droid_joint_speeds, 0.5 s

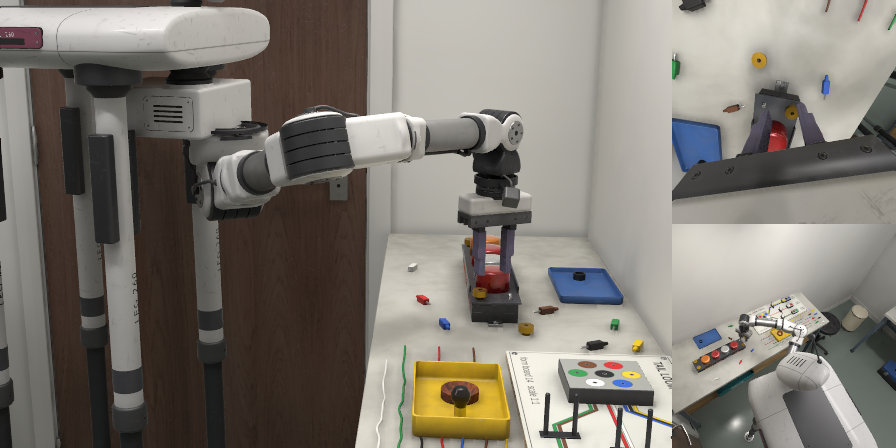R joints 50 108 -86 113 -72 87 114, 680 62 958, 0 -1 -100, -78 -62 0, 37. Torso joints 594. Base. Camera 906 -1405 1389, -31 92 -24, 95 32 0

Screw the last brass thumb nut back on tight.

[-0.05, -0.23, 0.08, -0.21, -0.19, 0.21, -2.11, 0.67, 0.001, 0.000, 0.000, 0.000]
